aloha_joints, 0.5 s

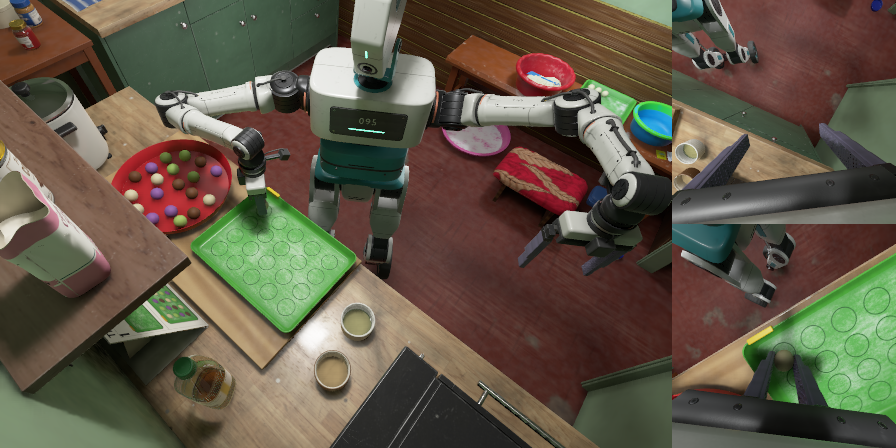R joints 78 73 -66 137 -83 102 -44, 304 -280 69, -1 -1 -100, 95 30 -1, 33. L joints 139 45 -131 59 119 -104 5, 499 442 270, 0 0 -100, 0 100 0, 128. Torso joints 366. Base. Camera 918 -14 989, -53 -4 -85, -12 99 4
[2.427, 0.789, -2.290, 1.031, 2.079, -1.823, 0.093, 1.00, 1.368, 1.278, -1.152, 2.385, -1.442, 1.775, -0.770, 0.26, 0.366, 0.000, 0.000, 0.000]

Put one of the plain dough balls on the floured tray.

[2.427, 0.789, -2.290, 1.031, 2.079, -1.823, 0.093, 1.00, 1.324, 1.293, -1.174, 2.401, -1.499, 1.725, -0.778, 0.34, 0.366, 0.000, 0.000, 0.000]
